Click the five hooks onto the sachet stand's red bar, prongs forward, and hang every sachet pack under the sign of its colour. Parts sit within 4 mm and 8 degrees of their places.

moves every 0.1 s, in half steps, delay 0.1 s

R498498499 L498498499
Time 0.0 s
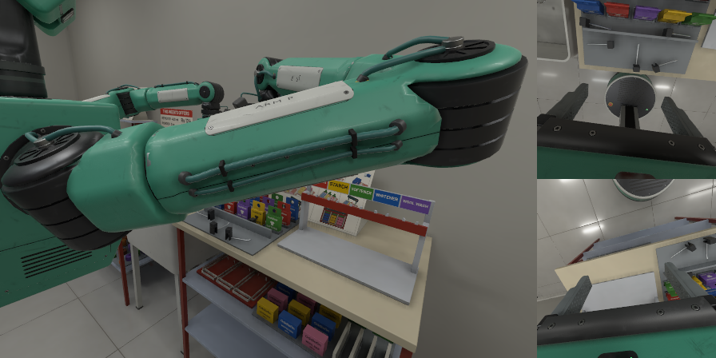C516 R508539398500600500424500565110e547498314 L455545475500600500575500434110e366502499

R498492499 L498492499
R496480498e501482503 L498480499e503484499
R496462498e501466503 L496462498e502466501
R496448498e500454504 L496448498e503454499
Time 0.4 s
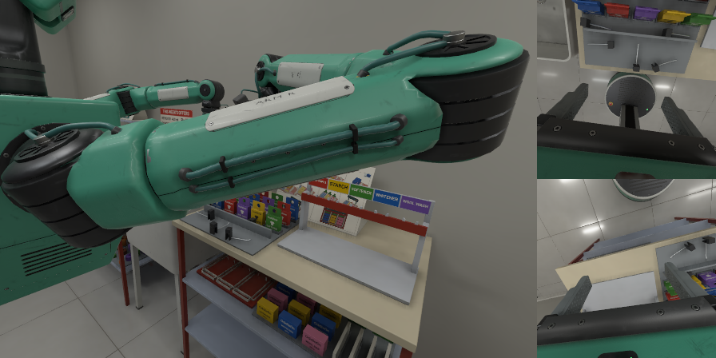C516 R509536398499600500424500565110e547496314 L455543475500600500575500434110e366501499

R496448498e500456504 L496448498e503456499
R498454499e500458504 L498454499e504460500
R498460499e501460503 L498460499e504462502
R498472499e503466504 L498472499e504466502
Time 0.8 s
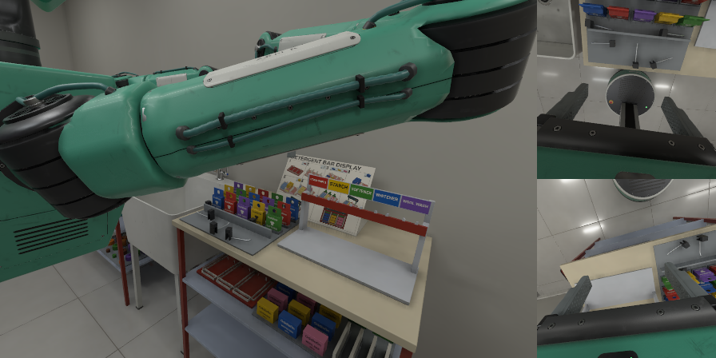C516 R508526398500600500424500565110e546487314 L455533475500600500575500434110e366491499

hold
hold
hold
hold
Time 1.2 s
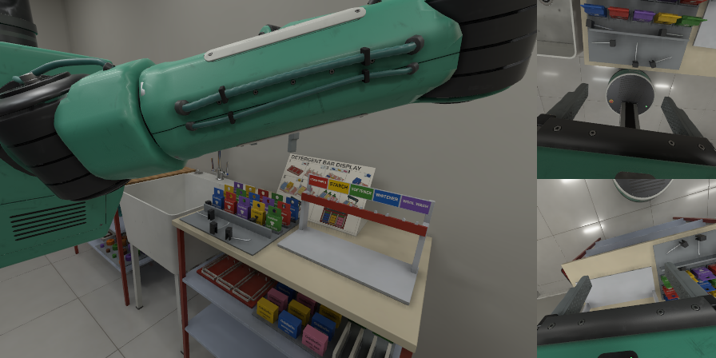C516 R508524397499600500424500565110e547482314 L455530475500600500575500434110e366487499

hold
B501501502
B506503512
B514508529
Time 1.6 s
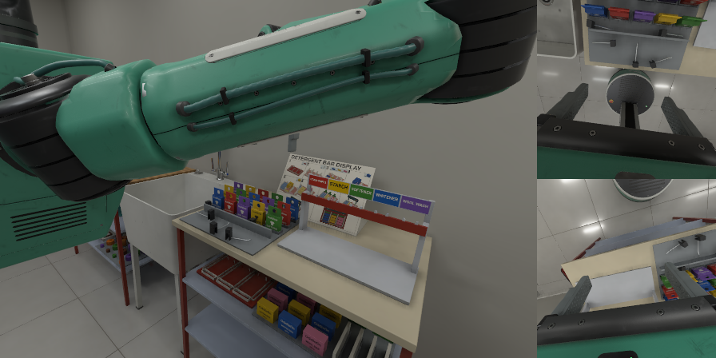C516 R508524398499600500424500565110e547482315 L455530475500600500576500434110e365487499

R497498505 B523513547
B529517560
B532519567
B532519566
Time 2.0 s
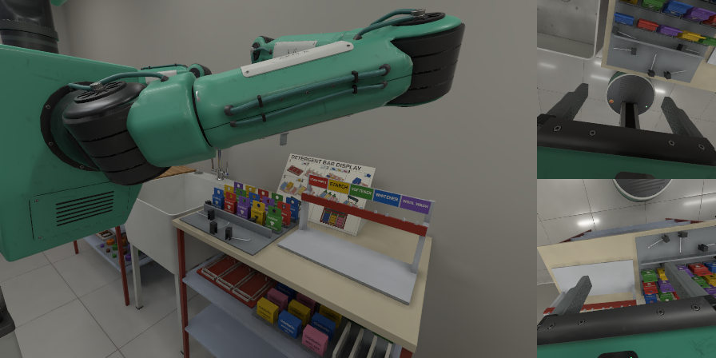C516 R502524426499600500416499554110e551482343 L438530494500600500584500446110e349487504

B529517561
B522513548
B514508532
hold
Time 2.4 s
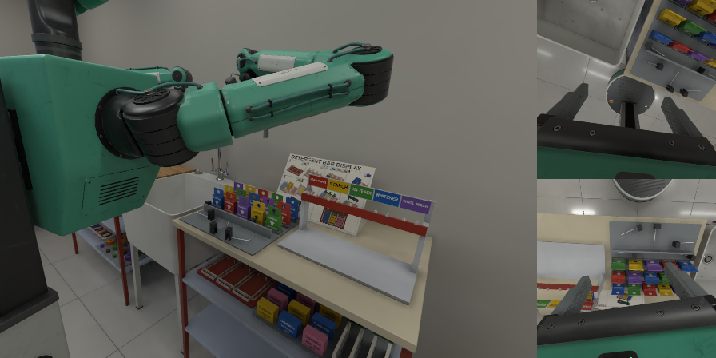C516 R490524455500600499408500540110e552482383 L416531512500600499592500460110e325487508

hold
hold
hold
hold
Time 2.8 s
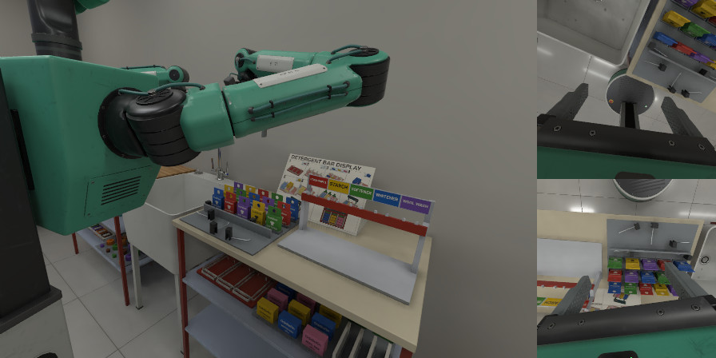C516 R490523455499600500408500539110e552482389 L415530512500600500592500461110e322487508

hold
hold
hold
hold
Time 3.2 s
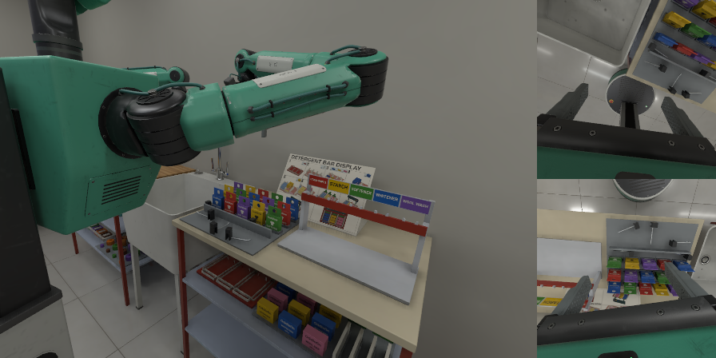C516 R489524457500600500408500539110e552482389 L414530513500600500592500461110e322487508

hold
R498502499500500500460 L494498499
R499522506500504500460 L473500500
R503546513500506500460 L446500499
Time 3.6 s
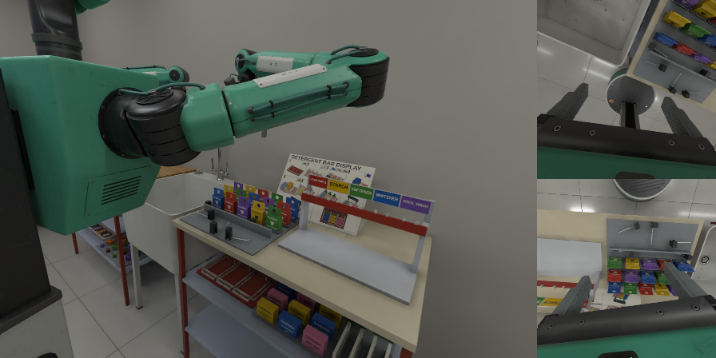C516 R489524456499600500408500539098e552482389 L414530513500600500592500461110e322487508

R503574520500510500460 L415498499
R505592525500514500461e504532518 L394498501
R508604529501516498500 L383498500
R508606529501516498500 L381498499
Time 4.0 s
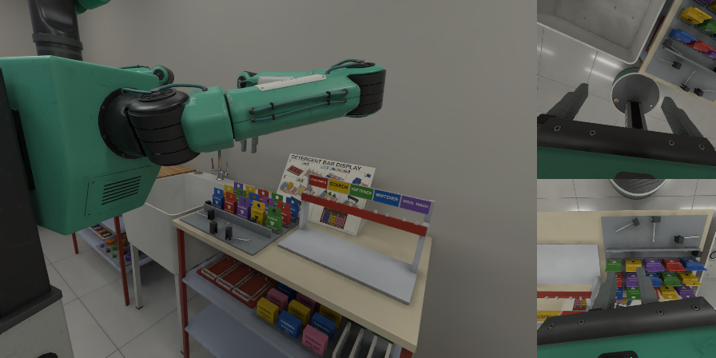C516 R491541461499600499411500546030e553488392 L396530513500600500592500461110e307490504

R508606529502516501500 L383498500e401520449
R510608528502516501500 L383500500e404518441
R510606528503514499500 L384498498
R510606528501514498500 L383498500
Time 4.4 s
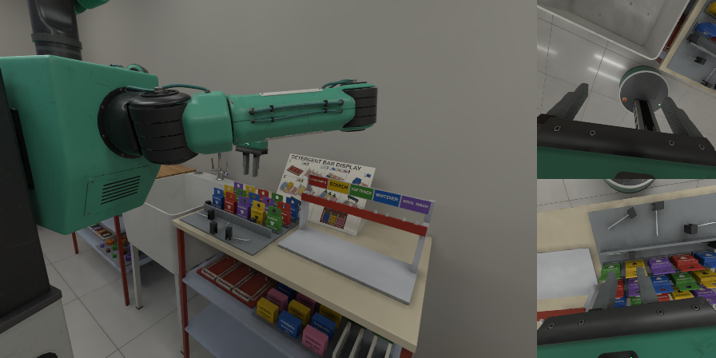C516 R493561467500600500417500555030e553497397 L374530514500600500592500461110e285494493

R509608530500516500500e491542536 L382498502
R509606531502516501500 L382500502e429532429
R509604530502510501500 L385500501e434530428
R509598525503506499500 L386498499e441528427
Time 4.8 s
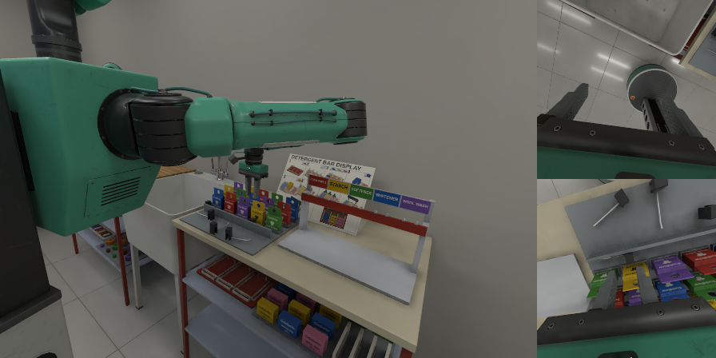C516 R494584473500600499423500564030e551506403 L350530514500600500592500461110e267501478

R509582518 L385500497e448530426
R506554514 L390496499
R503528506500500500500 L412498500
L440498498
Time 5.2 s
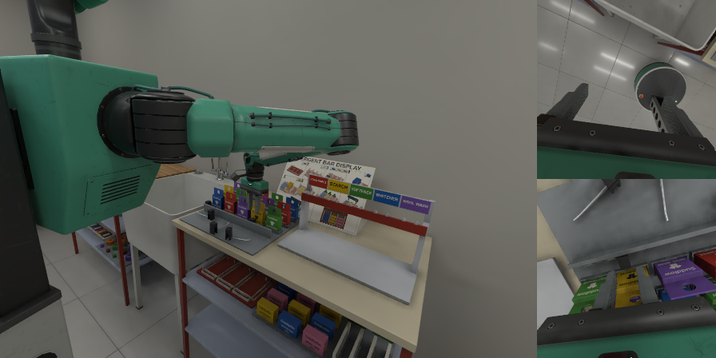C516 R496602478500600500425500566030e549513409 L323530515500600500592500461110e256508461

L470498498
hold
hold
L504498497500500500500
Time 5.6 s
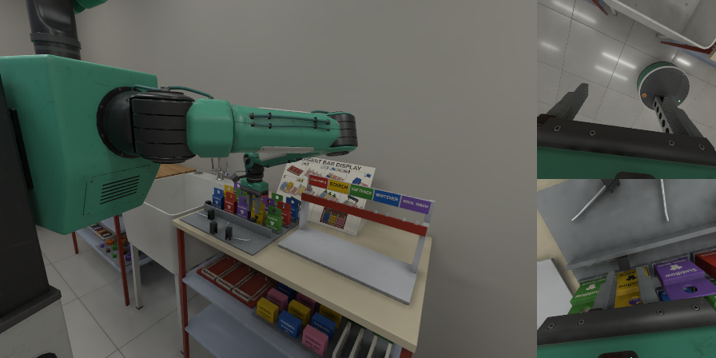C516 R496602478500600500425500566030e549514409 L317530515500600500592500461110e253510456

hold
hold
R502496496 L500496496
R502496496
L503496495
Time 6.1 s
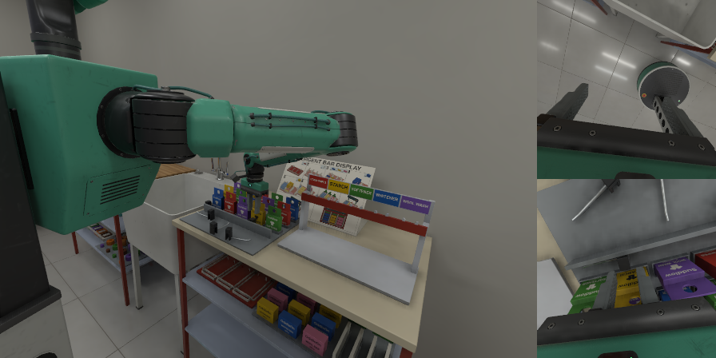C516 R496602478500600500425500566030e549514409 L317530515500600500592500461110e253510456

hold
hold
hold
R500480496
R500460496
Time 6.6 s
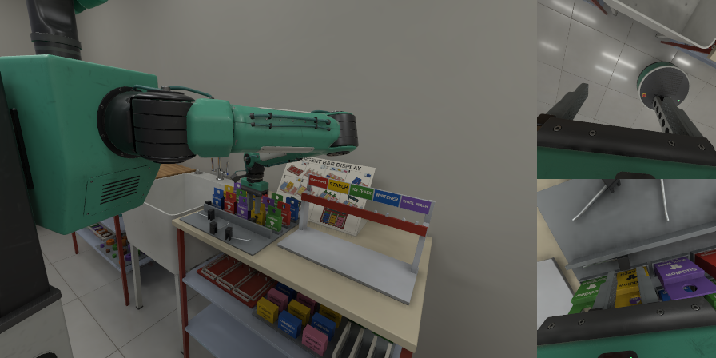C516 R496602478500600500425500566030e549514409 L318530514500600500592500461110e253510456

R501436498
R500426496
R499432497
R502454496
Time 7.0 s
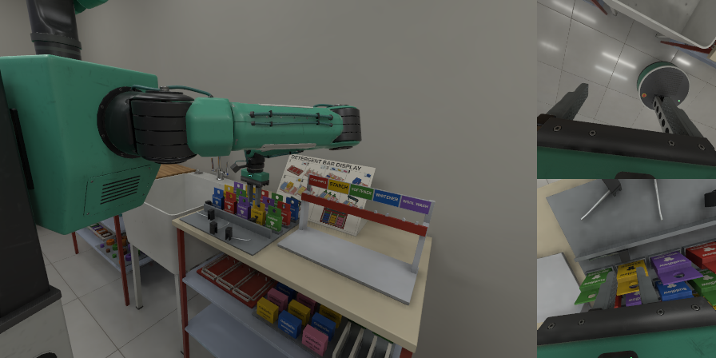C516 R496590478500600500425500566030e550509407 L318530514500600500592500461110e253510456

R501476498
hold
hold
hold
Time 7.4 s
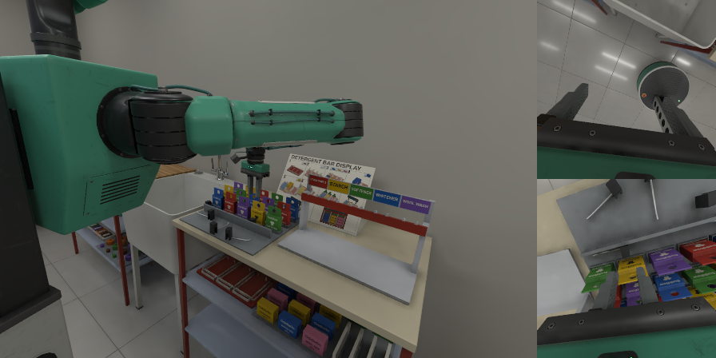C516 R496584478500600500425500566030e551507406 L318530514500600500592500461110e253510456

hold
hold
R502518496500502500500
R502536496500504500500
R502548496500504500500
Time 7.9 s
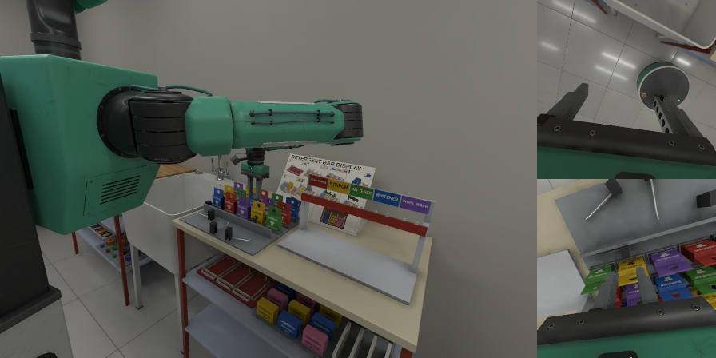C516 R496587478500600500425500567030e550507406 L318530514500600500592500461110e253510456

R502552496500506500500
R502554496502506501500
R502554496502506501500
R502554496500504500500
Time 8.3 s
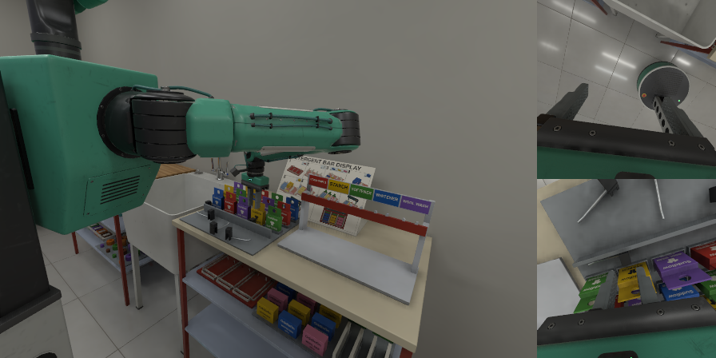C516 R496598477500600500428500569030e550513407 L318530515500600500592500461110e253510456

R502552496500504500500
R501546498
R501538498
R499534497e494510511
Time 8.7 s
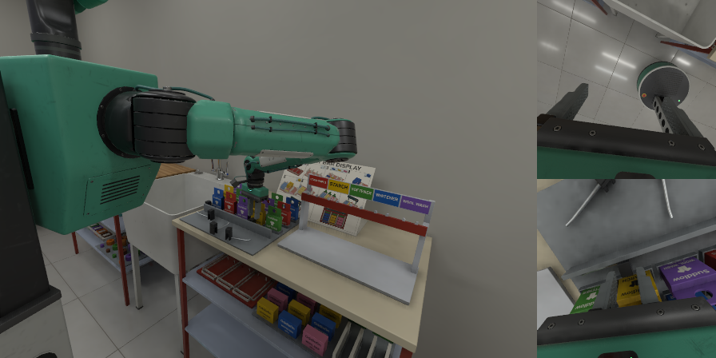C516 R497608477500600500430500571030e549518409 L318530514500600500592500461110e253510456

R501528498
R501516498
hold
R500500496500502500500
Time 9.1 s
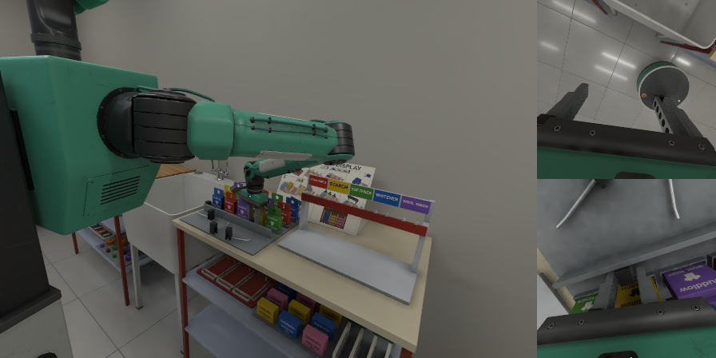C516 R496613477500600500430500571030e548520410 L318530514500600500592500461110e253510456

R502498496500502500470
hold
R501498498
hold
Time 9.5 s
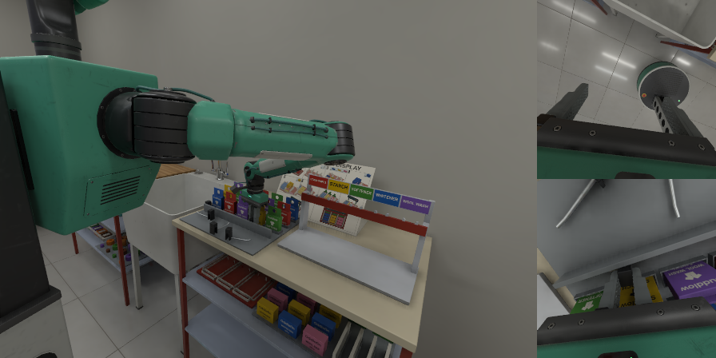C516 R497613477500600500430500572019e548520410 L318530514500600500592500461110e253510456

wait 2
R499476497
R500450496
R504420493
R510406489
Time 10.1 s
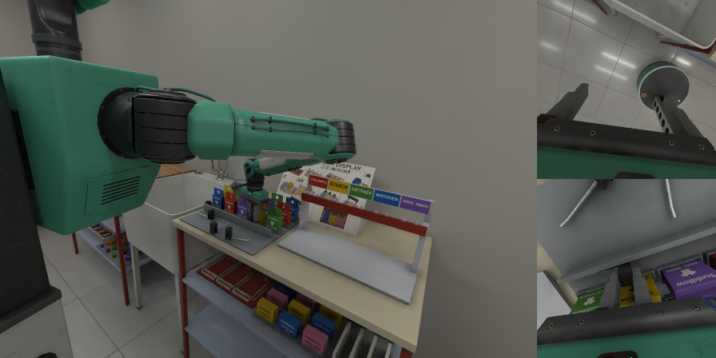C516 R497609477500600500430500571018e549518409 L318530515500600500592500461110e253510456

R527400482500508500500
R549408471500518500500
R574434457500532500500e526468423
R593456447500542500500
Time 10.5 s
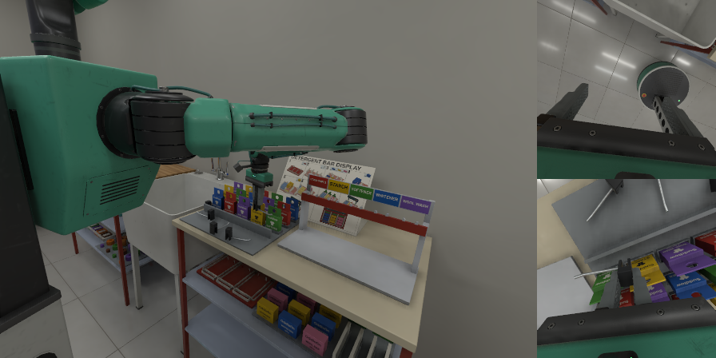C516 R502590474500600500435500576018e553510400 L318530514500600500592500461110e253510456

R601472440500546500500
R602472438500548500500
R598472441500546500500
R597472442498546499500
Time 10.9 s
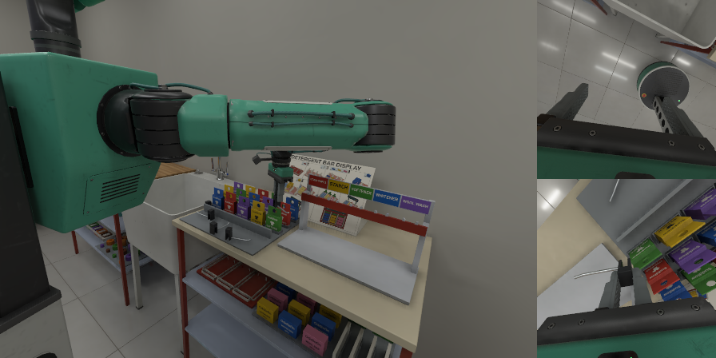C516 R522582463500600500462499592018e558507379 L318530514500600500592500461110e253509456

R600472441498548499500
R600472441500546500500
R601472440500546500500
R600470441500546500500
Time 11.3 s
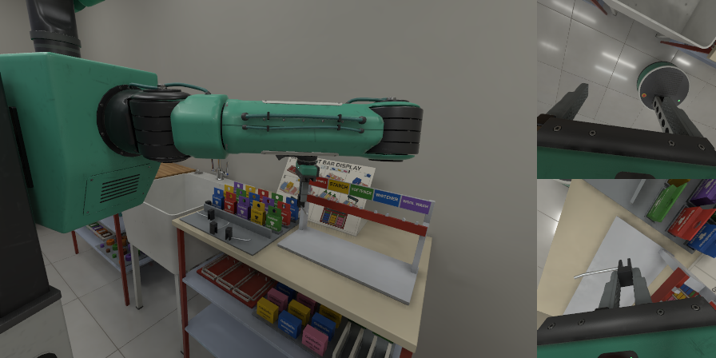C516 R543577451500600500495500600018e559508360 L318530514500600500592500461110e253509456

R600470441500546500500
R600472441500548500500
R600472441499548497500
R600472441499546497500
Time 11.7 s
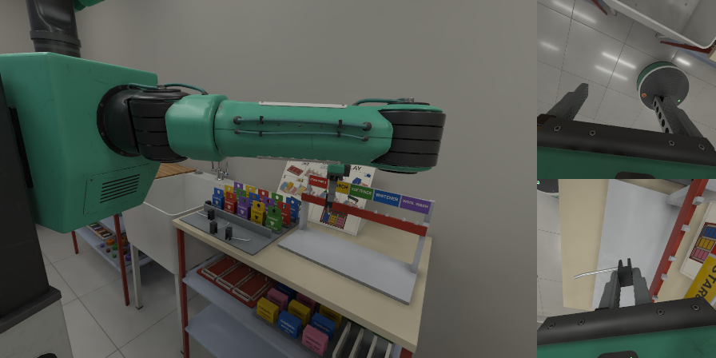C516 R564571439499600500528500596018e557509346 L318530514500600500592500461110e253509456

R601474444500544500500
R605478446500542500500
R607486454500526500500
R609496459499510497500
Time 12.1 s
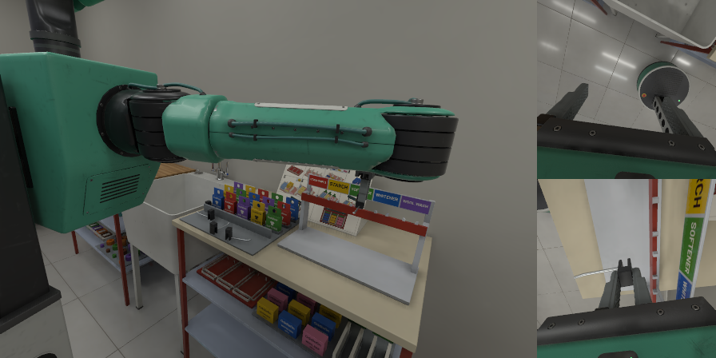C516 R585566427499600500558500582018e556510339 L318530514500600500592500461110e253509456

R611502465
R606502469
R586502477e508490533 Le501502503
R558502483
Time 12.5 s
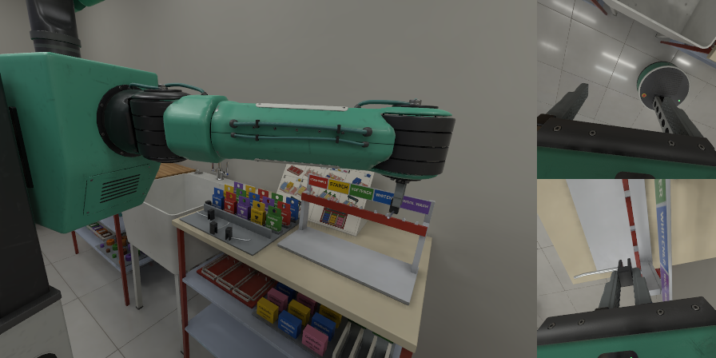C516 R608566420500600500562500579018e556510343 L318530514500600500592500461110e253509456

R529496492501498498500
R509498496
hold
hold
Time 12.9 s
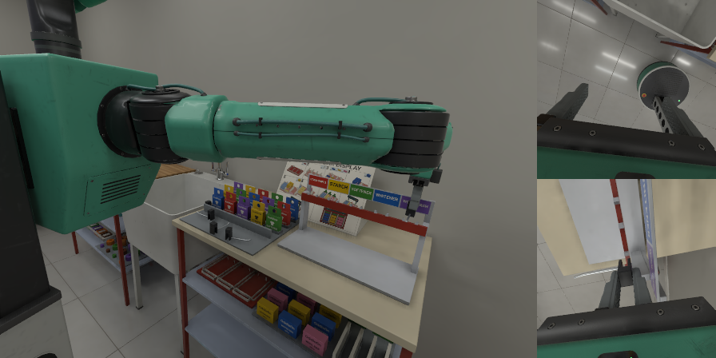C516 R617566417500600500561500579018e557508346 L318530514500600500592500461110e253509456

hold
hold
R496498500
R495498502
hold
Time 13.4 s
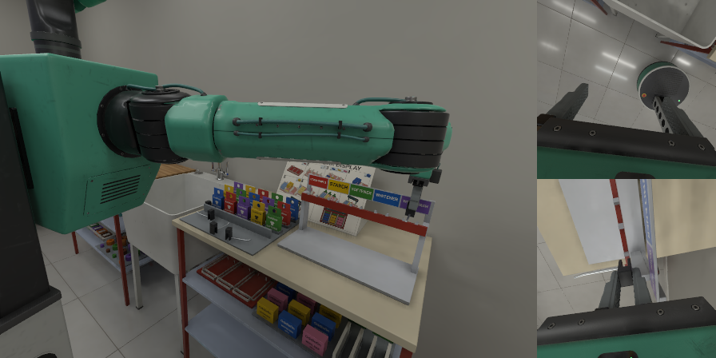C516 R616566418500600500561500579018e557508346 L318530514500600500592500461110e253509456

hold
hold
R504506497501502503500
R509516496504504505500
R508522497
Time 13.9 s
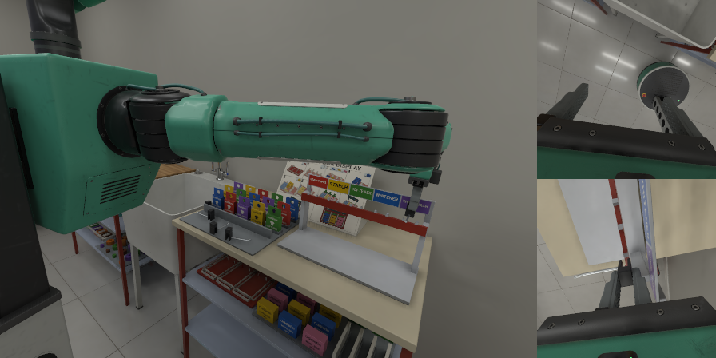C516 R617567418499600501562500579018e557508346 L318530514500600500592500461110e253509456

R503526499
R498528499
R497530496
R498534499
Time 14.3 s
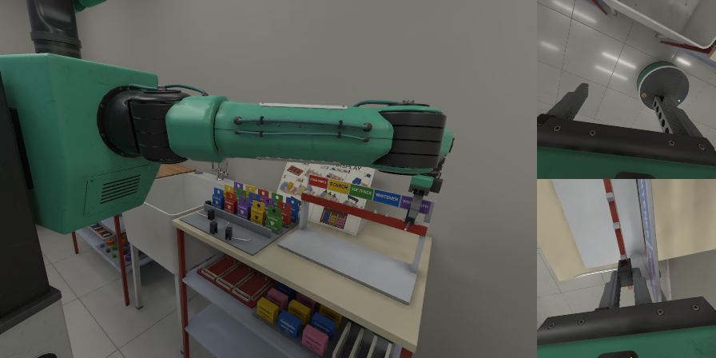C516 R618573418498600502562500578018e557509347 L318530514500600500592500461110e253509456

R498538499
R498536499
R498532499
R498532499
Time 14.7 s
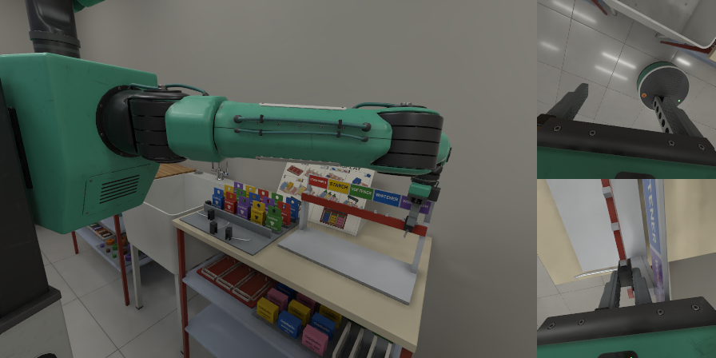C516 R618579417498600502562500578018e558510348 L318530514500600500592500461110e253509456

hold
hold
hold
R499514497
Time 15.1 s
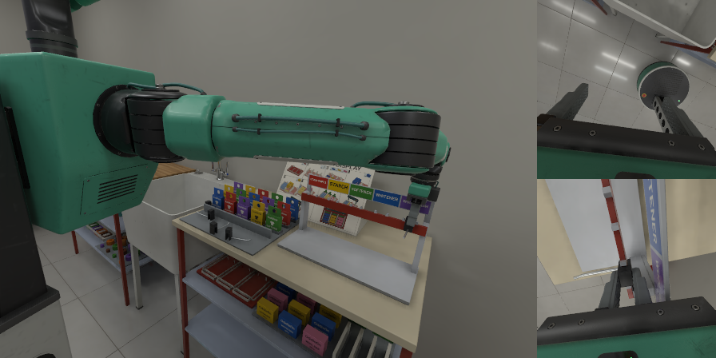C516 R618579418499600502562499578018e558511349 L317530514500600500592500461110e253509457

R497500496
R496496498
hold
hold
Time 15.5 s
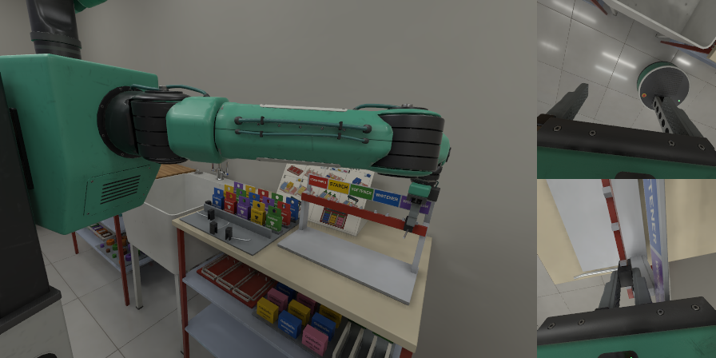C516 R618579418499600502562500578018e557511348 L318530514500600500592500461110e253509457

hold
R498496499501502503512
hold
hold
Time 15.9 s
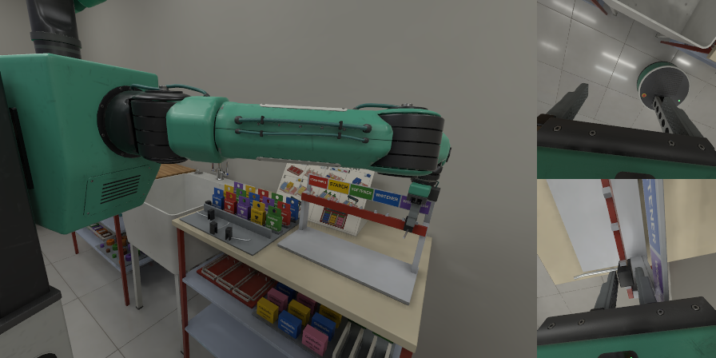C516 R618579418498600502562500578030e557511348 L318530514500600500592500461110e253509456

R496498498500500500500
R496494498
R497474496
R496452498
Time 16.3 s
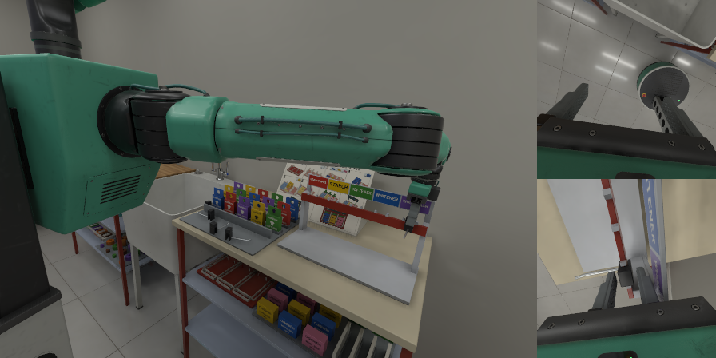C516 R618578418498600502563500578030e557511348 L318530514500600500592500461110e253509456

R482446504500504500500
R460454513500510500500
R429470524500518500500
R405486532500524500500
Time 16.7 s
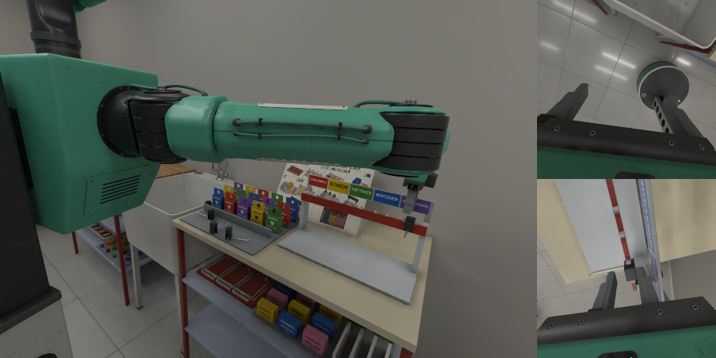C516 R612568419498600502566500575030e557509345 L318530514500600500592500461110e253509456

R391496536498528499500
R389498537498530499500
R389498537499530502500
R389498537499528502500
